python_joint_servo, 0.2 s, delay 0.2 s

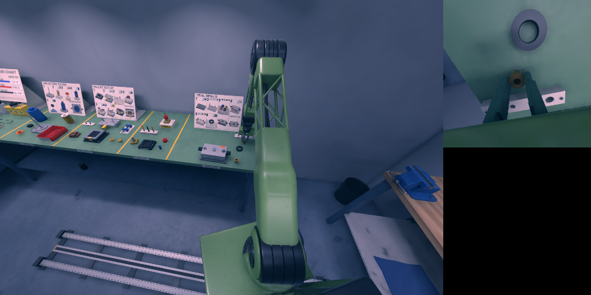R joints 15 54 106 0 20 6, 821 -210 21, 0 0 -100, 38 93 0, 27. Torso joints 816. Base. Camera 19 176 858, 67 -16 -72, -23 -97 0
arm.servo_j([0.270, 0.950, 1.842, 0.006, 0.352, 0.111])
arm.gripper.move(0.027)
torso.move(0.816)
base.move(0.000, 0.000, 0.000)

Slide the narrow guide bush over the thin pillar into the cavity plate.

arm.servo_j([0.270, 0.943, 1.845, 0.006, 0.356, 0.110])
arm.gripper.move(0.000)
